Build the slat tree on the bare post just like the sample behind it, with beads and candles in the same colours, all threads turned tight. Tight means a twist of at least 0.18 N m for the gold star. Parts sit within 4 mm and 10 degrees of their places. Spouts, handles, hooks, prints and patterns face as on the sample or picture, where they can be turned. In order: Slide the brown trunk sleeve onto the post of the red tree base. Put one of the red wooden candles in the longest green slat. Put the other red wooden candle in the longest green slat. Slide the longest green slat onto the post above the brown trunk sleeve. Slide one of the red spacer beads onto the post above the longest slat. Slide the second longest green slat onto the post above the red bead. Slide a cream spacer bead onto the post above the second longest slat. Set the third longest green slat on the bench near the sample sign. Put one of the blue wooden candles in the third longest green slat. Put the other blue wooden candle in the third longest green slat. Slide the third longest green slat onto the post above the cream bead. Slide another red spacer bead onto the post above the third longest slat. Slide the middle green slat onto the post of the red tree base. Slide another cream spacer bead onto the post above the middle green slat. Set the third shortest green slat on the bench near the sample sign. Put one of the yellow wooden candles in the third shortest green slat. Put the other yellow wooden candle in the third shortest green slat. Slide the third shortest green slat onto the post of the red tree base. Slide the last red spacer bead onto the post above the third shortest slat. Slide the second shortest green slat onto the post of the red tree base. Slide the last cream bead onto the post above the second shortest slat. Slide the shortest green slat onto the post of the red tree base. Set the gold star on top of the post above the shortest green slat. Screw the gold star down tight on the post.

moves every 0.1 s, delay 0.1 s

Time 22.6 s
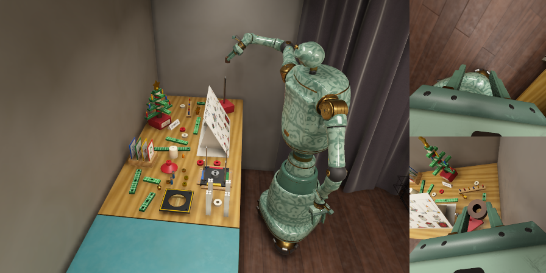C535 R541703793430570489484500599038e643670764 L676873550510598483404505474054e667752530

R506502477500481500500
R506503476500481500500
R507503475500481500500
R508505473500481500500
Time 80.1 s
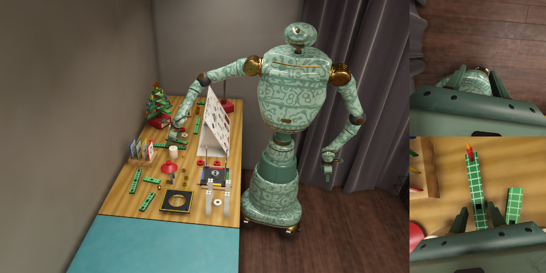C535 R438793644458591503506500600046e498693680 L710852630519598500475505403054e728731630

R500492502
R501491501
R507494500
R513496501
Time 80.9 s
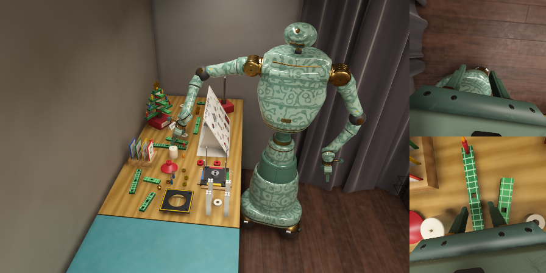C535 R448789646458591502506500600046e496684684 L710852630519598500475505403054e728731630

R510500501
hold
hold
hold
hold
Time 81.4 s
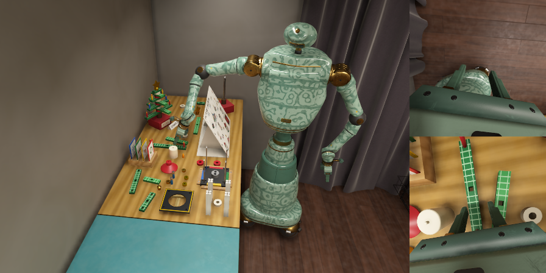C535 R451789646458591503506500600046e496683684 L710852630519598500475505403054e728731630

R499503496500502500500
R499506493500504500500
R499511493500505500500
R499514494
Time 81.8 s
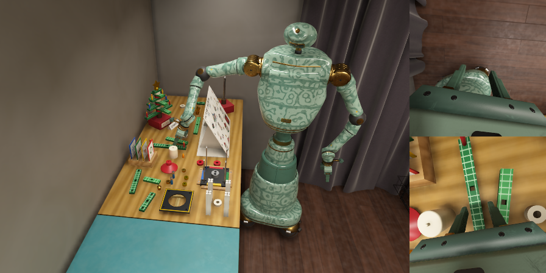C535 R450792644458591505510500599046e497688683 L710852630519598500475505403054e728731630

R500516497500502500500
R500514499
R500509500
hold
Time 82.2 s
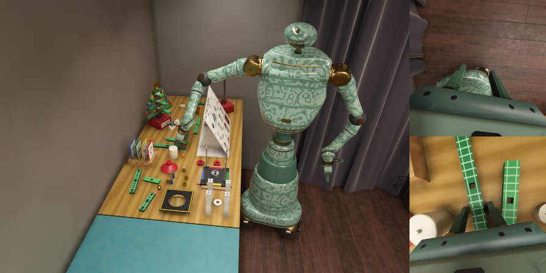C535 R450798643458591505512500599046e499694682 L710852630519598500475505403054e728731630

hold
R500499500500500501460
R500499500500500500460
R501500500500500500460
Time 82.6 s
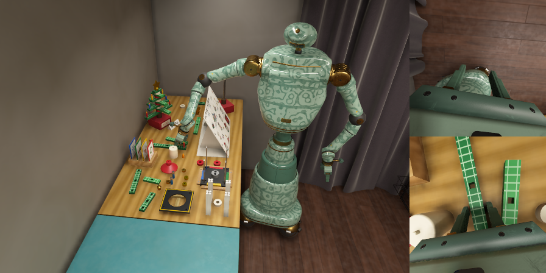C535 R450798643458591505512500599028e499695682 L710852630519598500475505403054e728731630

hold
hold
hold
R500492500
R500482500
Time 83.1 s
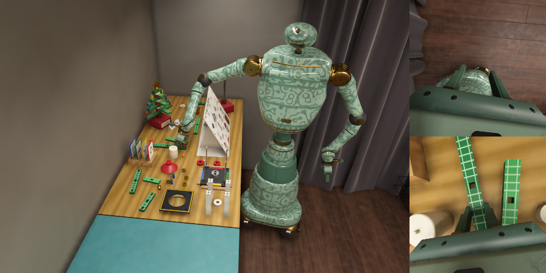C535 R451798643458590505512500599028e499694682 L710852630519598500475505403054e728731630

R499467500
R500456500
R500449500
R500446499
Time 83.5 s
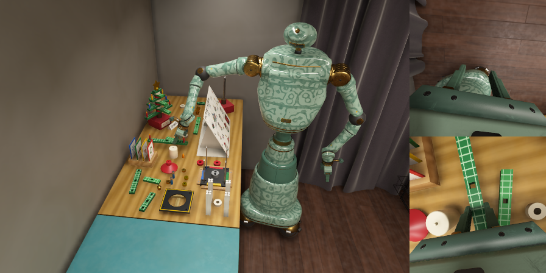C535 R450783643458590505512500599028e494676683 L710852630519598500475505403054e728731630

R500445498500499500500
R501445498
R501444498500499499500e506442492
R500444498500498499500
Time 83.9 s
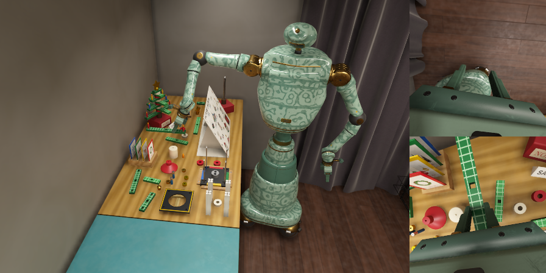C535 R451760642457590505511500599028e494650679 L710852630519598500475505403054e728731630

R500444497500497500500
R501445496500497500500
R501444495500497500500
R500444495
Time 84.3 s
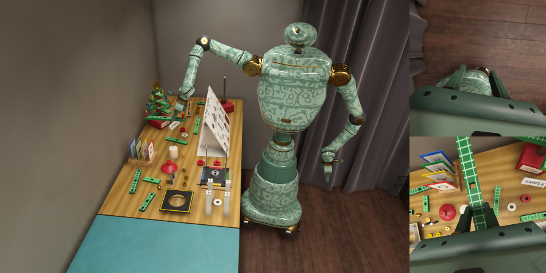C535 R451737641458591503507500600028e501630679 L710852630519598500475505403054e728731630

R501444494500498500500
R501445492500497500500
R502445490500497500500
R502446489500497500500
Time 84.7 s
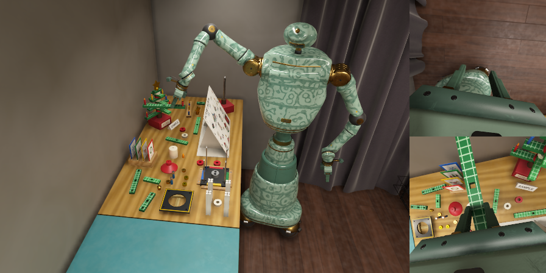C535 R451714638458591501504500600028e510616681 L710852630519598500475505403054e728731630

R502447485500497500500
R503450481e511490505
R505456476500499500500e502499504
R505466471500499500500e498500495
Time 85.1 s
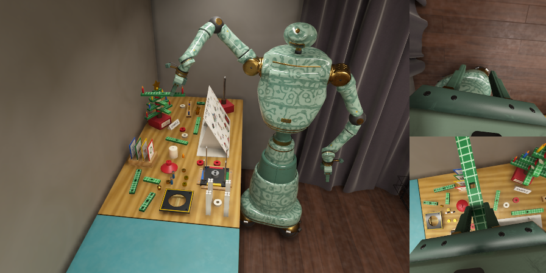C535 R453692631458591500501500600028e515612683 L710852630519598500475505403054e728731630

R505483468e495500483
R506501467
R505521470
R504536476
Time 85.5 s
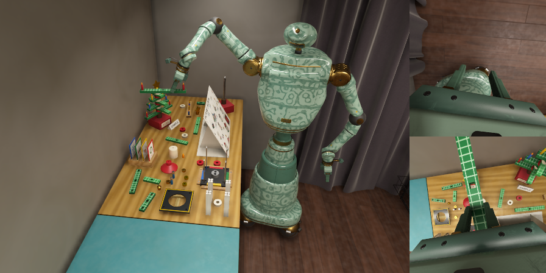C535 R455687617458591500500500600028e512613674 L710852630519598500475505403054e728731630

R502540484
R502536491
R502527496
R501518498
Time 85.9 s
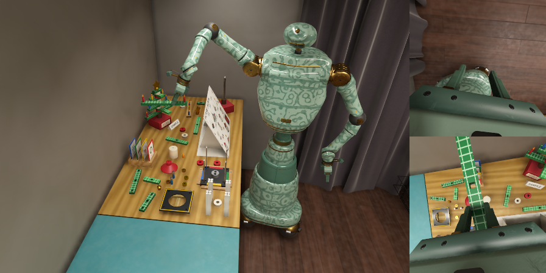C535 R456703611458591500500500600028e507618668 L710852630519598500475505403054e728731630

R500509499
hold
hold
hold
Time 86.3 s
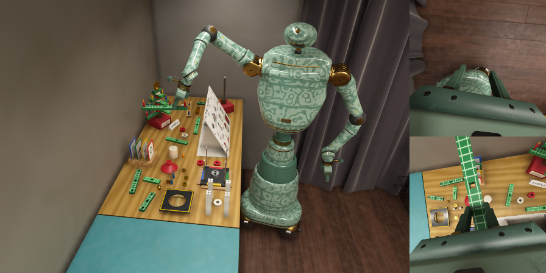C535 R456706611458591500500500600028e506620668 L710852630519598500475505403054e728731630

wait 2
B500501495
B500504487
B499506477
B499509468
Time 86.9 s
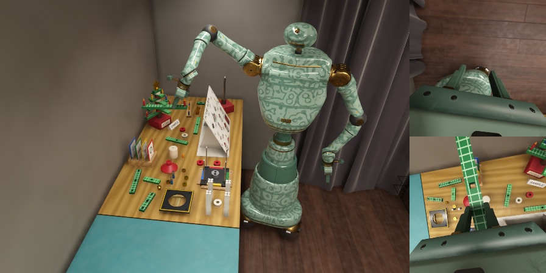C535 R456707615458591501502500600028e507620669 L711852628519598499473505404054e728731628

B499511459
B499513451
B498515443
B498518436
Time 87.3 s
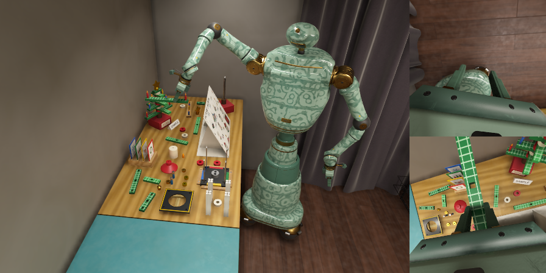C535 R457706640458591507517500598028e516620688 L711852615519598497459505409054e728731612

B498519431
B499520426
B499521422
B499522419
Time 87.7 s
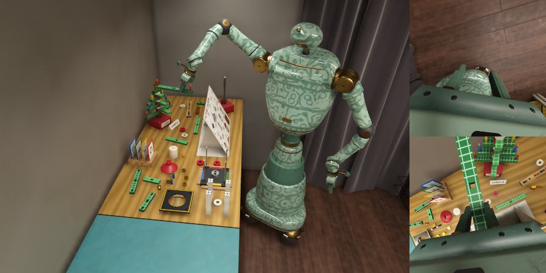C535 R466706676461591516538500592028e533620710 L708852597518598492440505420054e724731590

B498522417
B498523416
B498523417
B499522420
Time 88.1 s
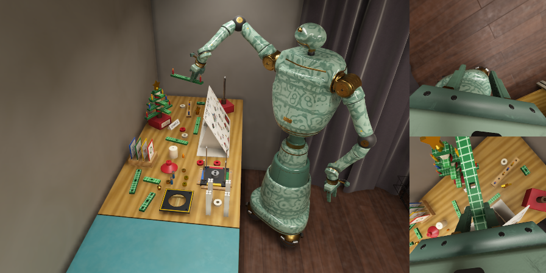C535 R485706714466591525560500580028e558620730 L700852578515598488422505437054e713731567

B499521422
B499520426
B498519431
B498517438
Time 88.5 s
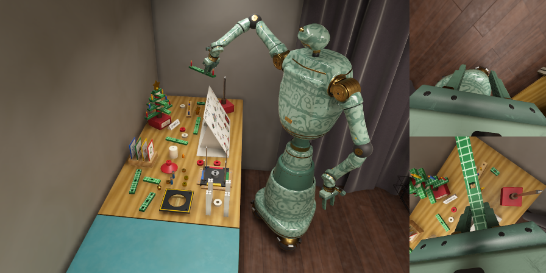C535 R508706742472591532576500565028e584620742 L689852562513598485410505456054e699731549

B499515444
B499513452
B499511460
B499508469
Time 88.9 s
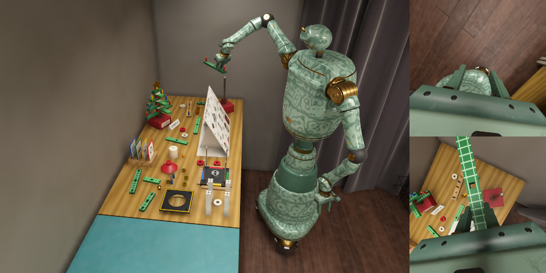C535 R527706758477591536585500553028e602620746 L679852553510598484405505469054e688731539

B499506478
B500503488
hold
hold
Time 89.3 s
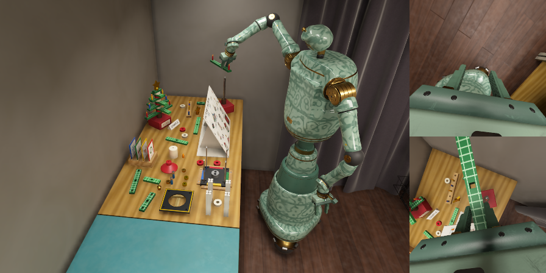C535 R534706762479591537587500550028e607620747 L676852551510598483404505474054e684731536

hold
hold
R502507498
R503517497
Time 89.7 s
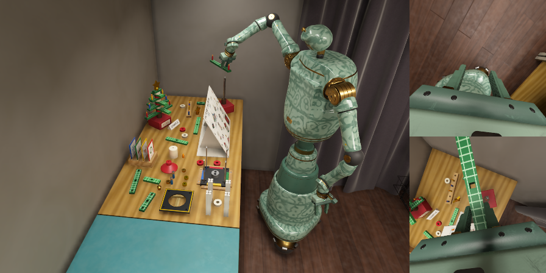C535 R534707762479591537587500550028e607620748 L677852551509598483404505474054e685731536

R503527498
R503532498
R502528498
R501518499
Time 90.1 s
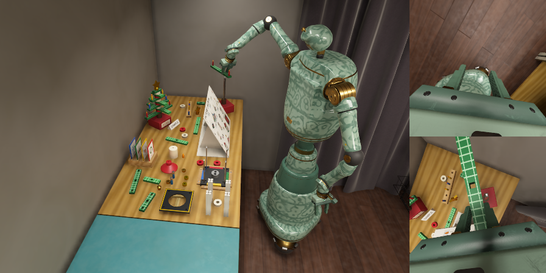C535 R535720761479591537587500550028e603625749 L676852551510598483404505474054e685731536

R501508499
hold
hold
hold
hold
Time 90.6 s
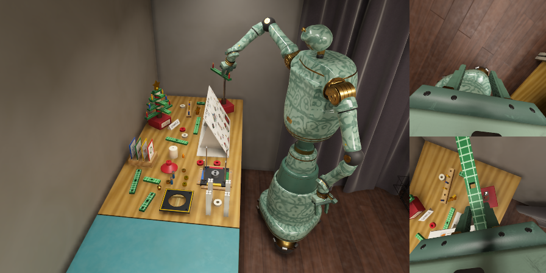C535 R535722761479591537587500550028e602626750 L676852551510598483404505474054e685731536

R508500499
R517501498
R521502497500501500500
R518504498
R511509499
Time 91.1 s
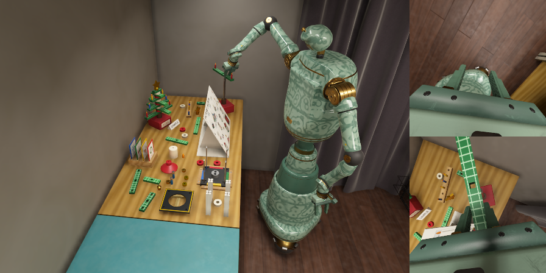C535 R541723760479591537587501549028e606624751 L677852551509598483404505474054e685731536

R504512500
R501513500
R500512500
R500513500
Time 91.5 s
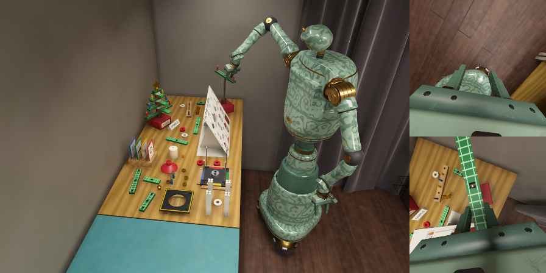C535 R543728760479591537587500549028e605628752 L676852551510598483404505474054e685731536

R500515500
R500523500
R500531500
R500537500e488527506
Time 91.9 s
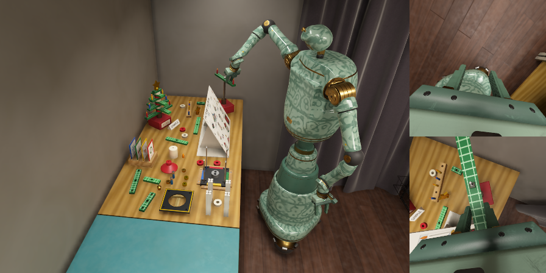C535 R543736760479591537587500549028e602635754 L676852551510598483404505474054e685731536

R500538500
R500538500
R500538500
R500538500
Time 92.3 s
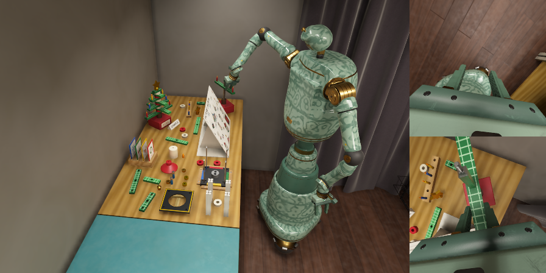C535 R543753760480591537587500549028e597649756 L676852551510598483404505474054e685731536

R500537500e485526496
R500533500e483522493
R500528500
R500519500
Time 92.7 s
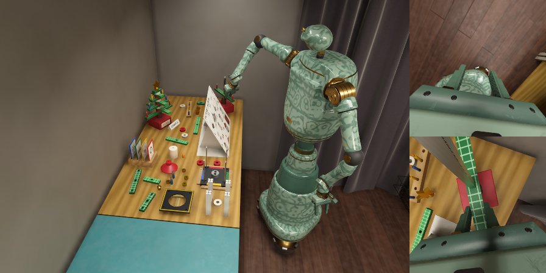C535 R543768760479591537587500549028e591658754 L676852551510598483404505474054e685731536

R500512500
R500506500
hold
hold
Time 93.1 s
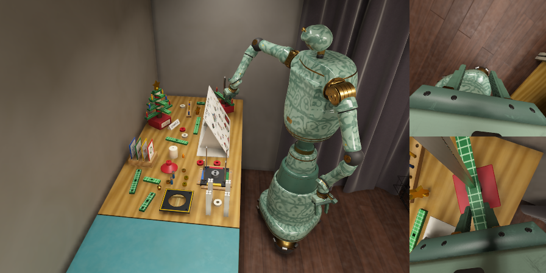C535 R543772760479590537587500549028e590660753 L677852551510598483404505474054e685731536

hold
R501500500500500500510
hold
R500500500499500499503
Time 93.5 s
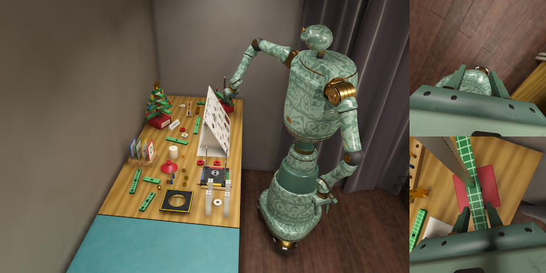C535 R543772760479590537587500549038e590660753 L676852551510598483404505474054e685731536

hold
R500498499500500500500
R502493497
R504485494
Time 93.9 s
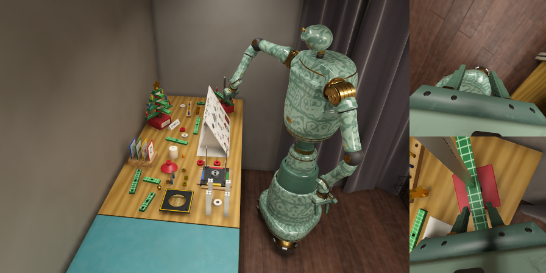C535 R543771759479591537587500549040e590660753 L676852551510598483404505474054e685731536

R505475491
R506466490
R505458494e519473507
R504453498e517463502
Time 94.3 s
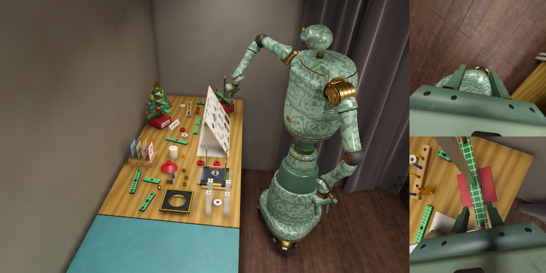C535 R545758756479591537587500549040e598652757 L677852551510598483404505474054e685731536

R504449502e515456496
R506448505e516453492
R509448507501502500500e518453489
R512449509501504500500e520455487
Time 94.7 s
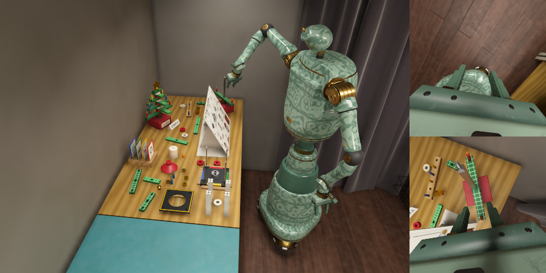C535 R548736758479590537587501549040e605633755 L676852551510598483404505474054e685731536

R515453511501506500500
R516458513502508500500
R516467512502508500500
R514476511502508500500
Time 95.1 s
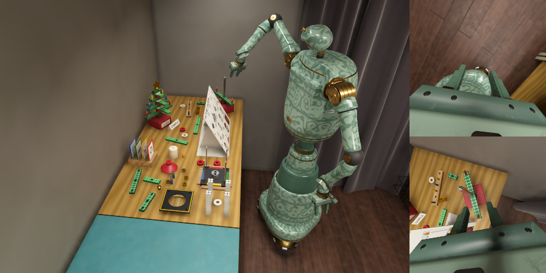C535 R553720762481590540591501541040e612621751 L677852551509598483404505474054e684731536

R511484508501506500500
R507490506501504500500
R504495504
hold
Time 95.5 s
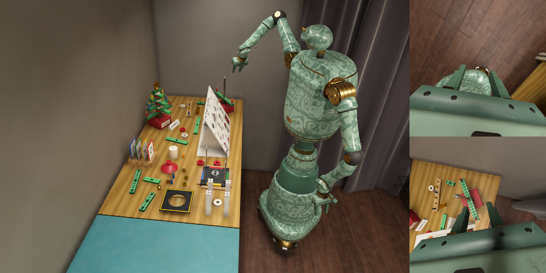C535 R557714765484589543594501534040e618616749 L676852551509598483404505474054e684731536

hold
hold
B500499502
B500498508
B501495518
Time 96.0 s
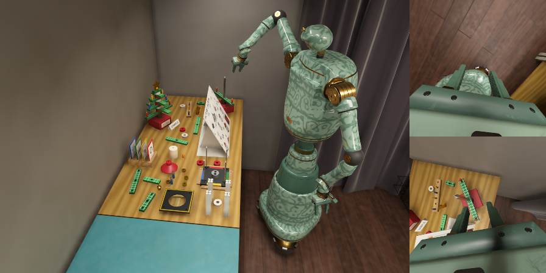C535 R556714765484589543594500535040e617615749 L677852552510598483404505473054e685731537

B502492528
R499500500 B502490537
B502488546
B503485554
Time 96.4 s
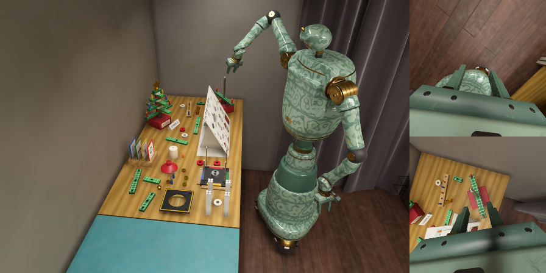C535 R541714757479589541590500544040e603615747 L684852558511598484407505463054e694731543

B503483561
B503482567
B504481572
B505479577
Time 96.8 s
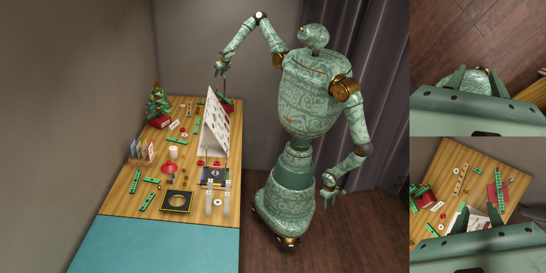C535 R516714738472589536579500561040e579615741 L695852570514598487416505446054e707731558

B505478580
B505477582
B505477583
B505478583
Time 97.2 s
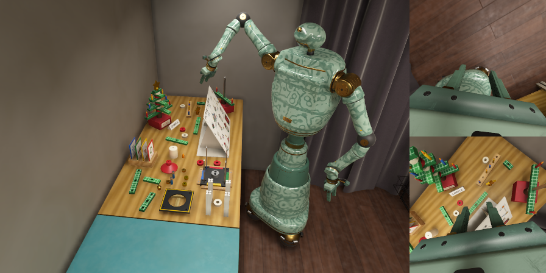C535 R491714709464589528562500578040e551615726 L704852589517598491432505427054e719731580

B505478582
B504478579
B504479575
B504481571
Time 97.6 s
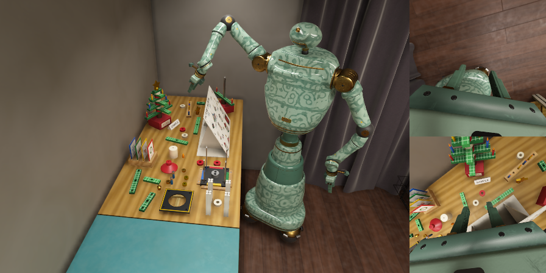C535 R474714675458589519542500591040e528615706 L709852608519598495451505413054e726731603

B504483565
B503484558
B503486551
B502488543
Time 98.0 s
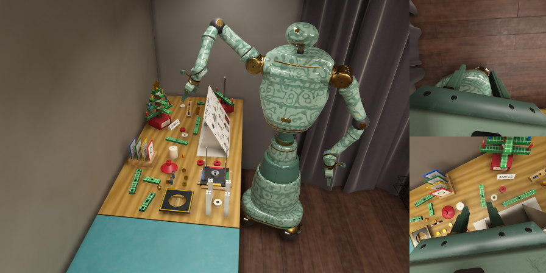C535 R467714647456589512526500597040e515615688 L710852623519598498467505406054e727731621

B502491534
B501493525
B501496515
B500498506
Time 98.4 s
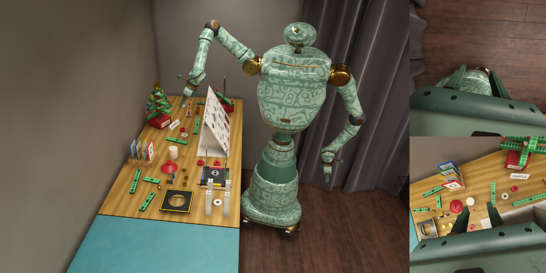C535 R465714635455589508518500598040e510615679 L710852630519598500474505403054e727731630

hold
hold
hold
hold
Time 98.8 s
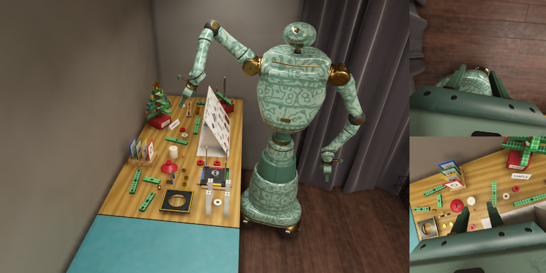C535 R465714635455589508518500598040e510615679 L710852630519598500475505403054e727731630

R499496505500502500519
R499492511500504501500
R498488520500507502500
R497487529501510503500e511493515
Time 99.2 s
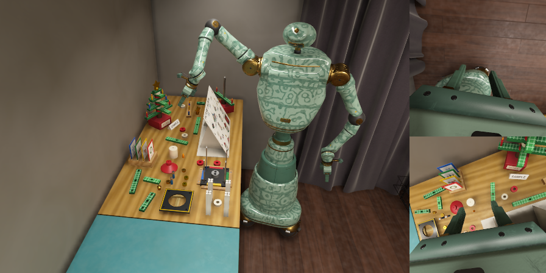C535 R464712639454588510523501597059e512613681 L710852630519598500475505403054e727731630

R495488540502514503500e511496521
R494492549502517503500
R493499554502518504500
R494507554503518504500
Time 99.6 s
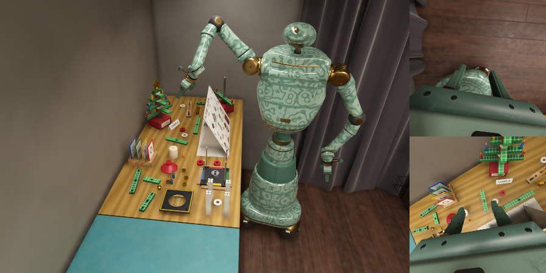C535 R461708659453586523545501589059e517611689 L710852630519598500475505403054e727731630

R494517551503518504500
R495525548503518504500
R496533543504518503500
R497539537504519503500
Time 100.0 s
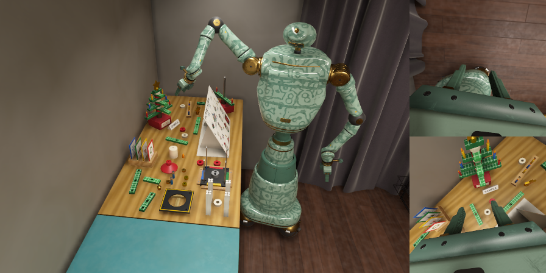C535 R459718679457582538566500575059e513616691 L710852630519598500475505403054e727731630

R498545531504519503500
R498548526504518503500
R499550522504518503500
R501551518504518502500
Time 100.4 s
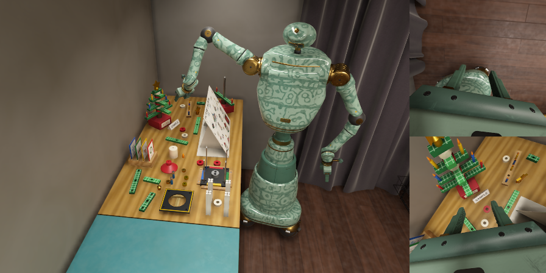C535 R458737690466578553584500554059e501632689 L710852630519598500475505403054e727731630

R502552515504518502500
R502552512504518502500
R502553509504517501500
R502553507504515501500
